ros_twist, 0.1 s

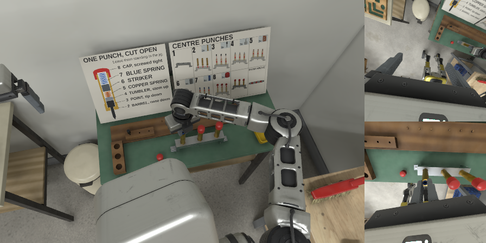R 493 -138 158, 1 0 -100, 16 -99 0, 12. L 472 254 540, 0 0 -100, 0 -100 0, 110. Base. Camera 102 -10 1024, 44 -14 -89, -31 -95 0

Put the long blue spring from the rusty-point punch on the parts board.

right_twist: {linear: {x: 0.000, y: 0.000, z: 0.000}, angular: {x: 0.00, y: 0.00, z: 0.00}}
right_gripper: {position: 0.008}
left_twist: {linear: {x: 0.000, y: 0.000, z: 0.000}, angular: {x: 0.00, y: 0.00, z: 0.00}}
left_gripper: {position: 0.110}
cmd_vel: {linear: {x: 0.000, y: 0.000}, angular: {z: 0.00}}
